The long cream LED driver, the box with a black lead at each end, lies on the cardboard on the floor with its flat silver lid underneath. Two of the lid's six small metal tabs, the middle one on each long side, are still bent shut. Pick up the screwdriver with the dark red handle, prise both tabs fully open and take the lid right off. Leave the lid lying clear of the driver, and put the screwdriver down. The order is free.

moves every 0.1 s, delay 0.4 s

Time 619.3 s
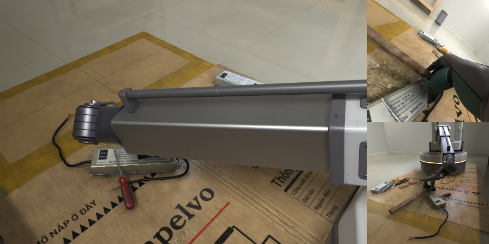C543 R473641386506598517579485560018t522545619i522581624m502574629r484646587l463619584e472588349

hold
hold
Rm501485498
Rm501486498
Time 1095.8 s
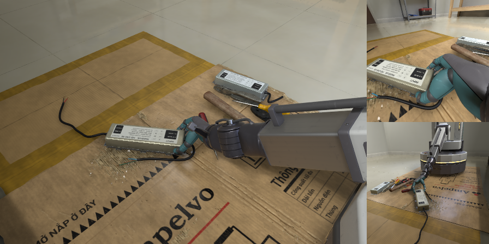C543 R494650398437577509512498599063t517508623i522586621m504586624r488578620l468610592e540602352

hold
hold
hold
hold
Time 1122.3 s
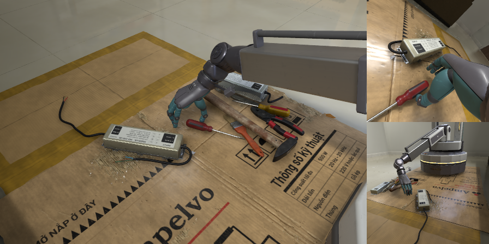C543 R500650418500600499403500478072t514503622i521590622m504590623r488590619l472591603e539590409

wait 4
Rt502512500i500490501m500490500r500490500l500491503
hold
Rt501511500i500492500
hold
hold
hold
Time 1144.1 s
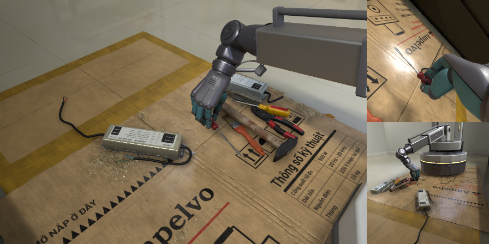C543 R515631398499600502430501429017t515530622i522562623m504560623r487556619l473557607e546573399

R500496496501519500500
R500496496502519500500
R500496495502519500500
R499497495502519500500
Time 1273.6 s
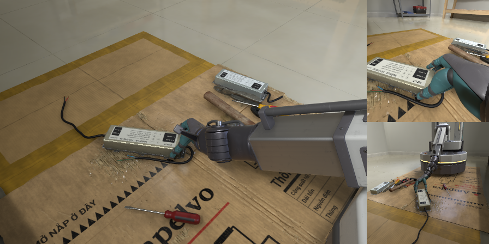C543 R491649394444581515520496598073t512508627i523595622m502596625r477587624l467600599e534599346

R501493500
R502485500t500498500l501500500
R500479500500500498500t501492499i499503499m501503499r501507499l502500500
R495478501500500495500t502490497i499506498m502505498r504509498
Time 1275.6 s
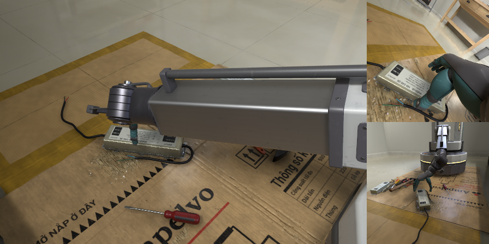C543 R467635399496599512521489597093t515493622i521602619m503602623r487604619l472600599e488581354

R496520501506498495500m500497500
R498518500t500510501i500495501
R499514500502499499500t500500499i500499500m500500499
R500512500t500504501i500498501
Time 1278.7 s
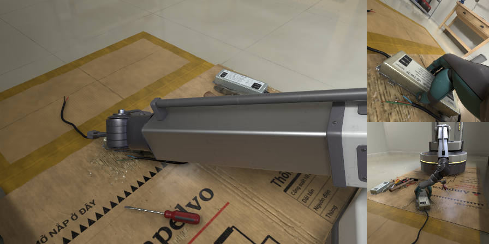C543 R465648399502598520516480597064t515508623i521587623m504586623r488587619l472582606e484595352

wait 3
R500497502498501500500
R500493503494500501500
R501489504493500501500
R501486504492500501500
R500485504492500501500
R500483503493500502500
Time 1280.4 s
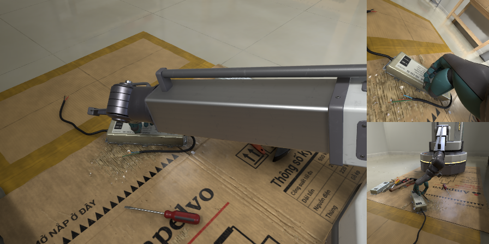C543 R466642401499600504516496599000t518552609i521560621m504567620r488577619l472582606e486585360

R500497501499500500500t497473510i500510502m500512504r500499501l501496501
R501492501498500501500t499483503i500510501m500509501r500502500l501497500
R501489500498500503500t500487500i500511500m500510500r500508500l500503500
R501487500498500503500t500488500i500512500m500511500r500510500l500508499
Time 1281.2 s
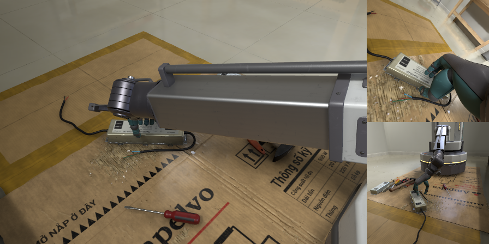C543 R466639401496600502516499599042t515519622i521576623m504577623r487577619l472579607e487581360

R500499500t500488500i500511498m500512500r500511500l500508497
Rt500490500i500509498m500510500r500510500l500508496
hold
hold
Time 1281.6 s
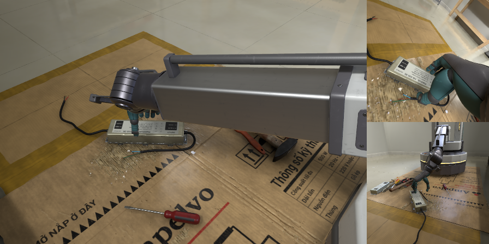C543 R466635401493600500516501599071t515505622i521590623m504590623r487591620l472590604e489578361

hold
hold
hold
hold
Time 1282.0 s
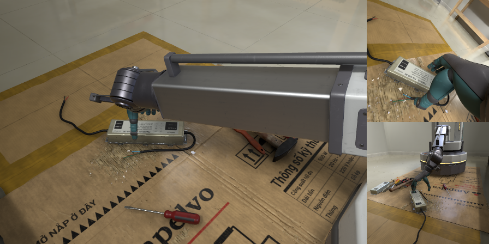C543 R466635401493600500516502599090t515495622i522599620m504600623r487601620l472598600e489578361

hold
R500506506502497498500
R501512511505495497500
R501516514507493497500
R501517514507493497500
R501518512506494497500
R500516507
R500515503502498499500
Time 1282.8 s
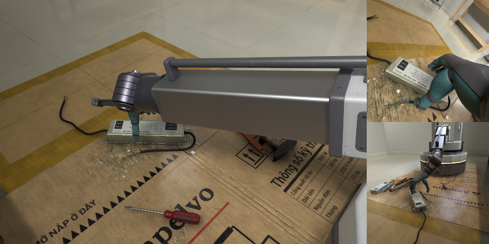C543 R466639405497600505510495599090t515495622i522599620m504600623r487601620l472598600e489583363

R500513501501499500500
R500512500
R500511500
R500508500
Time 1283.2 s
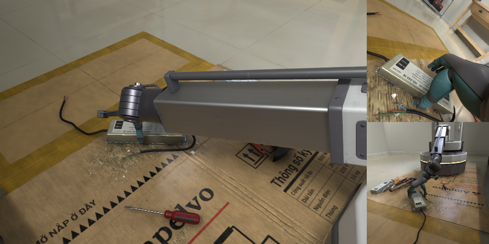C543 R467646409500599511504489599090t515495622i522599620m504600623r487601620l472598600e490590364

hold
hold
hold
Rt500503500i500497501m500497500r500497500l500499501
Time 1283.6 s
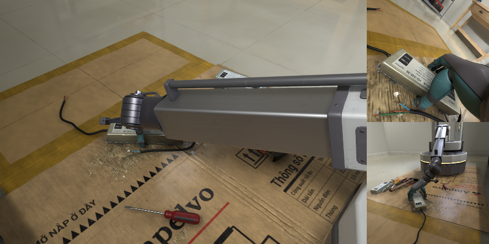C543 R467651409499599511503489599090t515495622i522599620m504600623r487601620l472598600e490594364

Rt500505500i500495501m500496500r500495500l500498501
Rm500496500
Rt500505500i500497501m500496500r500496500l500497501
Rt500504500i500498501m500496500r500496500l500497501
Rt500504500i500495501m500496500r500496500l500499501
Rt500504500i500497501m500495500r500496500l500502500
Rt500504500i500501500m500495500r500496500l500501500
Rm500495500r500496500l500498501
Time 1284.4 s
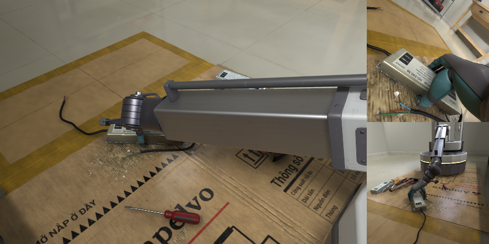C543 R467651409499599511503489599079t515500622i521594622m504595623r487595620l472595602e490594364

Rt500503500m500495500r500496500l500497502
Rt500503500m500495500r500496500l500496502
Rm500500499r500496500l500496502
Rt501515499i499491501m500496499r500498500l500494502
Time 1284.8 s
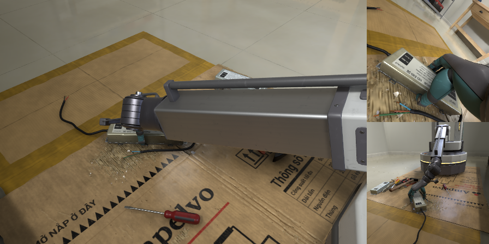C543 R467651409499599511503489599071t515505622i522594622m504589623r488589620l472595602e490594364

Rt502533494i499481502m500490499r500496500
Rt504547487i499474501m500485498r500493500
Rm500485498l500501500
Rt504548484i499473500m501483497r500493500
hold
Rr501493500l500498500
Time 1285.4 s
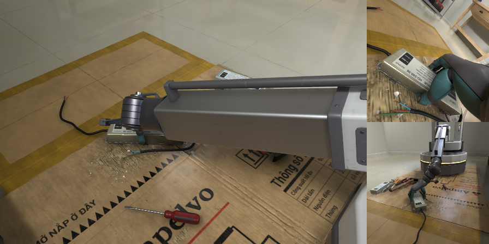C543 R467651409499599511503489599066t515508622i521591622m504586623r487587619l472587605e490594364

Rl500498501
hold
Rl500502499
Rl500499500
hold
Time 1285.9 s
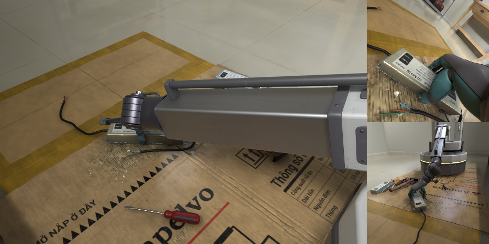C543 R467650409499599510503490599064t515509623i521590622m504586623r488587620l472588605e490594364

hold
Ri500474500l500502499
hold
Rr500493500l500503499
Rt503548483l500504499
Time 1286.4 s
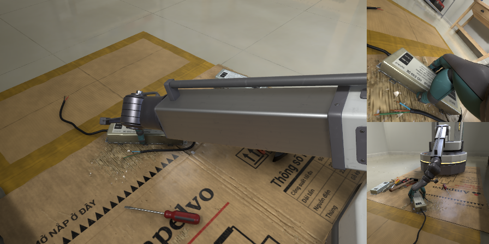C543 R467650409499599510503490599064t515509623i521590623m504586623r488587620l472588604e490594364

hold
R500498500499500500500
R500494501496500500500l500499500
R500490503495500500500
R500487503494500500500
R500487503495500500500i499477500m500483497r500493500l500502499
R500490501l500504499
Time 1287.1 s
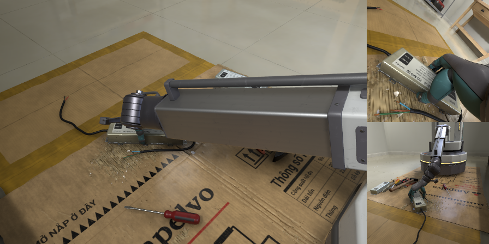C543 R467650409499600508503492600064t515509623i521590623m504586623r488586620l472593603e490593365

R500490500
R500492500
hold
Rl500498501
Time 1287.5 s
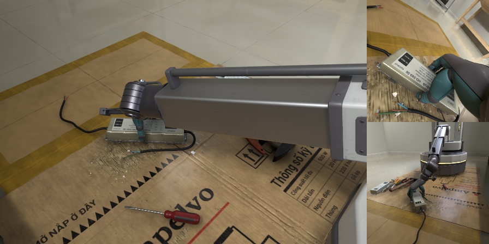C543 R467647409499600500503500600063t515509623i521589623m504586623r487586620l472592603e490588369

R500496499499500500500
R501495495496501500500
R502493491492501500500l500498501
R503491485488502500500
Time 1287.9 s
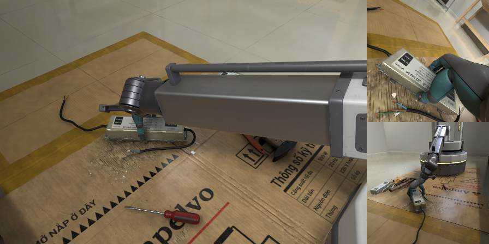C543 R467646409499600500503500600063t515509623i521589623m504586623r487586620l472595602e490588369

R503489481484502501500
R504489478482502501500l500498501
R504490478482502501500
R504491478481502501500
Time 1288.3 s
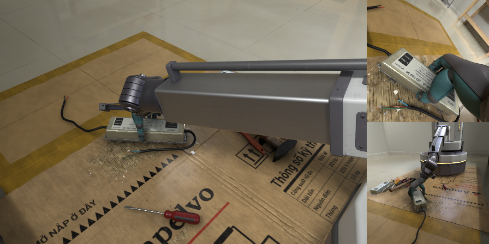C543 R467646406498600493504507600063t515509623i521589623m504586623r487586620l472593603e490585370

R504491479481502501500t502547483i500476500l500498501
R504492479481502501500
R505493479482502501500
R505494480484502501500l500498501
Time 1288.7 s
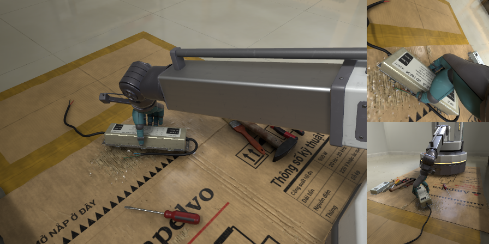C543 R468643396496595469507531595063t516509623i521589623m504586623r487586620l472590604e492579372

R505496481485502501500
R504498482486502502500
R504498482487502502500m500482497l500497501
R504498482488502501500
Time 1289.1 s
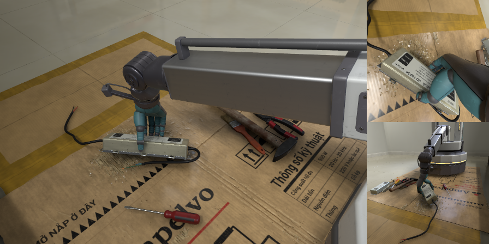C543 R470641386493584446509554583063t515510623i521589623m504586623r487587620l472589604e495577376

R504499483488502501500
R504500483488501502500
R505500483488501502500
R505499483488502501500
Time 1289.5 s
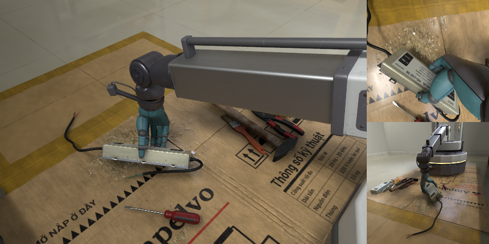C543 R471641377489572432509569572063t515510623i521590623m504587623r487587620l472586605e497578377

R504500483489502501500
R503500485490501501500
R503499489492501501500
R502498495
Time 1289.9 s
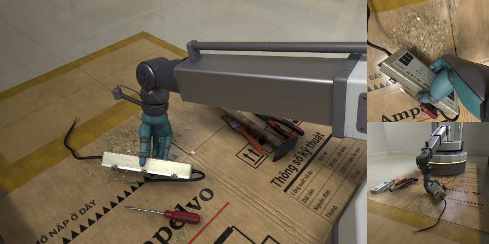C543 R473641369485560421509580559063t515510623i521590623m503587623r487587620l472586605e501582378

hold
hold
hold
R500497501499500500500
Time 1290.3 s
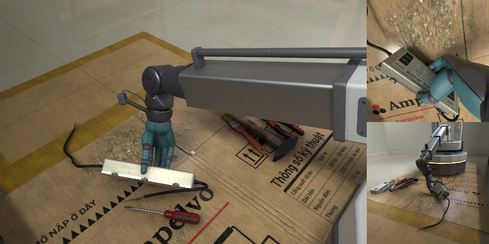C543 R474642363483549415509587548063t515510623i521590623m503587623r487587620l472586605e503585377

hold
hold
hold
R500500500
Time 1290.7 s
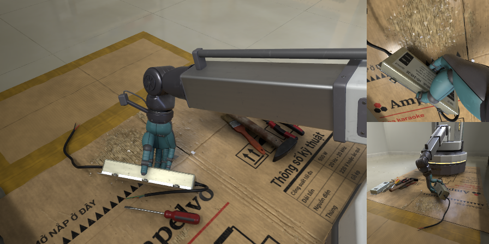C543 R474642363483549415509587548063t515510623i521590623m503587623r487587620l472586605e503585377

R500503500
R500505500
R500504501
R500502501
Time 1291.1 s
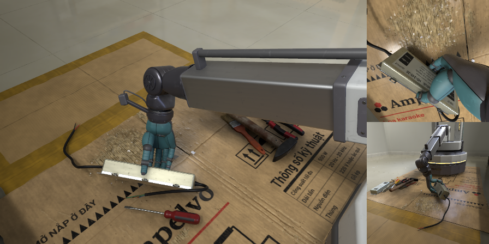C543 R474642363482549414509587548063t515510623i521590623m503587623r487587620l472586605e503585377

hold
hold
R500501500
R500502500
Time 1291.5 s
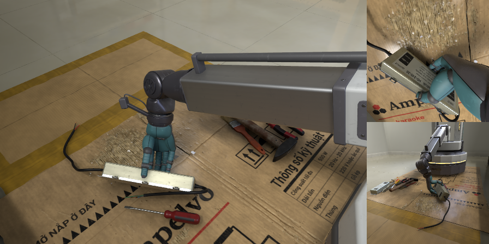C543 R474644363483548414509587548063t515510623i521590623m503587623r487587620l472586605e502587378

hold
Ri500477500l499498501
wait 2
Rt500501500i500508498m500508500r500508500l500508497
Ri500511497m500513499r500512499l501511496
Rt500501500i500513497m500517499r500514499l502511495
R500504500t500502500i500504499m500507499r500504500l500502499
Ri500496501m500500501r500497500l499497502
Ri500493502m500496501r500492500l498495502
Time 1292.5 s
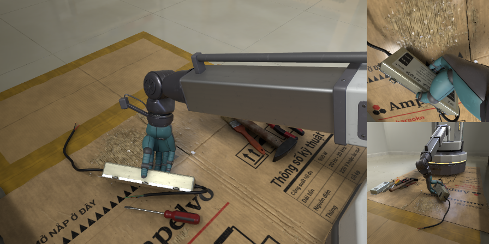C543 R474645363482548414509587548067t515509623i521591622m503588623r487589620l472589604e502587378

Ri500492502m500493501r500492500
Ri500499500m500493500r500497500
R501502501i500504499m500497499r500501500l500499501
Ri500506499m500502499r500503500l500498501
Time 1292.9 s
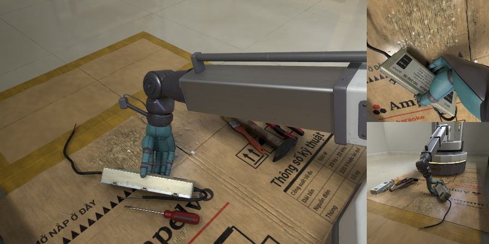C543 R474645363483549414509587548075t515503623i521593622m503593623r487594620l472593603e502588377

Ri500505499m500504500l500499501
Ri500507498
R500502501501500500500i501509498l500501500
R501501502505500499500i501510497
